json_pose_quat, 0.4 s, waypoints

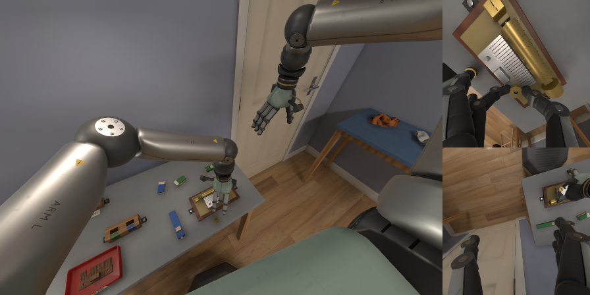R 502 -379 350, 0 0 -100, 0 100 0, 126, tips 0 -75 145, 23 74 147, 0 74 147, -23 74 147. L 433 -146 57, 0 1 -100, 85 -53 0, 17, tips 0 18 144, 23 -77 145, 0 -16 146, -23 -78 145. Base. Camera 132 -30 695, 66 -23 -71, -34 -94 0
{"right": {"position": [0.502, -0.379, 0.350], "rotation": [0.001, 0.000, -1.000, -0.001], "gripper": 0.126, "thumb": [0.000, -0.075, 0.145], "index": [0.023, 0.074, 0.147], "middle": [0.000, 0.074, 0.147], "ring": [-0.023, 0.074, 0.147]}, "left": {"position": [0.433, -0.146, 0.057], "rotation": [0.003, -0.875, -0.485, -0.002], "gripper": 0.017, "thumb": [0.000, 0.018, 0.144], "index": [0.023, -0.077, 0.145], "middle": [0.000, -0.016, 0.146], "ring": [-0.023, -0.078, 0.145]}, "base": [0.000, 0.000, 0.000]}

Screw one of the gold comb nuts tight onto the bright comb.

{"right": {"position": [0.501, -0.380, 0.351], "rotation": [0.000, 0.000, -1.000, 0.000]}, "left": {"position": [0.429, -0.147, 0.059], "rotation": [0.002, -0.818, -0.575, 0.000], "gripper": 0.019, "thumb": [0.000, 0.020, 0.144], "index": [0.023, -0.078, 0.146], "middle": [0.000, -0.017, 0.146], "ring": [-0.023, -0.080, 0.144]}, "base": [0.000, 0.000, -0.001]}
